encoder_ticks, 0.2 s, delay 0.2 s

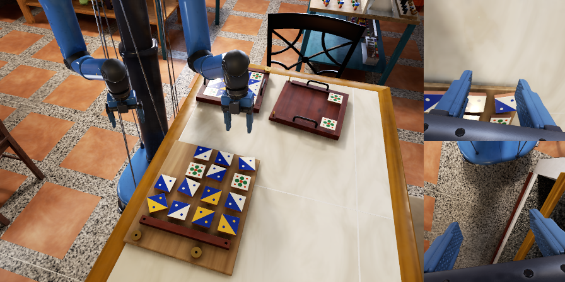R joints -32 -10 125 0 -115 32, 312 -68 1022, 0 0 -100, 0 100 0, 94. L joints 11 11 115 -1 -114 -42, 502 302 1098, 21 6 -98, 49 86 16, 61. Torso joints 845. Base. Camera 1154 63 1793, -65 15 -74, 21 98 1
1678,1929,3474,2047,740,2417,94,2174,2171,3359,2034,754,1572,61,845,0,0,2048

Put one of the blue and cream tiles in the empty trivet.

1679,1929,3474,2048,741,2417,94,2040,2217,3275,2048,754,1728,61,845,0,0,2048
